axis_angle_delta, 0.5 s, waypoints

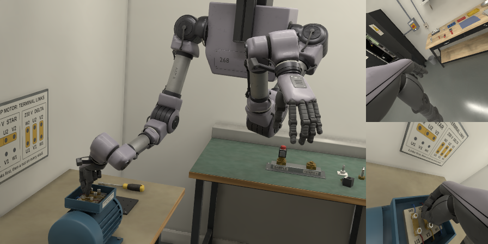R 391 -425 215, 1 0 -100, -56 -83 0, 0, tips 16 41 124, 21 52 124, 5 57 125, -12 43 55, -28 40 51. L 565 263 599, 0 0 -100, -80 -61 0, 96, tips 15 12 123, 26 -105 124, 5 -106 125, -16 -106 122, -40 -102 103. Base. Camera 1638 436 883, -89 -37 -26, -40 91 7

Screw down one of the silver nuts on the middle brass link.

right position: -0.3 -0.1 0.0; rotation: -0.01 0.03 -1.00 18.3; gripper: 0.3; thumb: 0.0 -0.3 -0.1; index: 0.0 0.1 0.0; middle: 0.0 0.2 0.0; ring: 0.0 0.0 0.0; little: 0.0 0.0 0.0
left position: -0.1 0.0 -0.1; rotation: -0.53 0.84 0.13 0.1
base: 0.0 0.0 0.0
